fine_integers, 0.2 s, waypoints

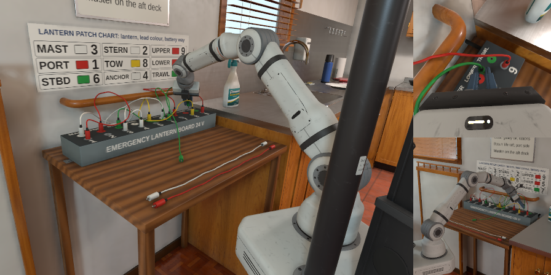R 807 149 119, 57 -29 -77, -44 -90 1, 13. Base. Camera -376 521 392, 87 -35 -33, -35 -93 6
80674,14875,11890,27419,-6348,9792,1348,0,0,0

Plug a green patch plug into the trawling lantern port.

80763,14605,11548,27410,-6388,9958,690,21,1,-2
